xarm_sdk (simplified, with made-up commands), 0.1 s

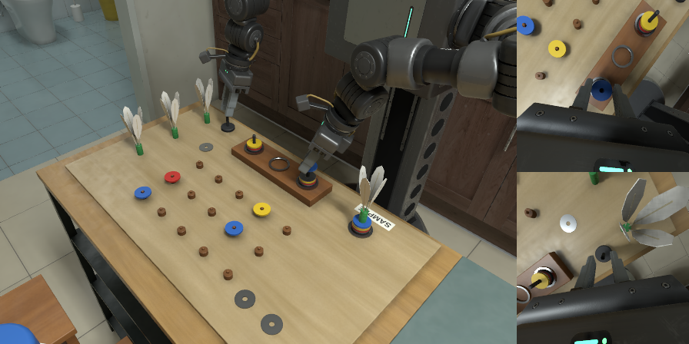R 457 -207 74, 25 -7 -97, -26 -96 0, 28. L 457 115 94, 21 -37 -91, -87 -50 0, 37. Base. Camera 969 605 648, -47 -61 -64, -80 61 0
right.set_servo_cartesian([456.6, -206.9, 73.9, -179.9, -15.2, -15.3])
right.set_gripper_position(213)
left.set_servo_cartesian([457.1, 115.5, 94.1, 179.8, -25.1, -59.8])
left.set_gripper_position(284)
base.move(0.0, 0.0, 0.0)

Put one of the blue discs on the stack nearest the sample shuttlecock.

right.set_servo_cartesian([456.5, -205.5, 65.8, -179.9, -15.1, -15.3])
left.set_servo_cartesian([457.2, 115.5, 87.9, 179.8, -25.1, -59.7])
left.set_gripper_position(251)
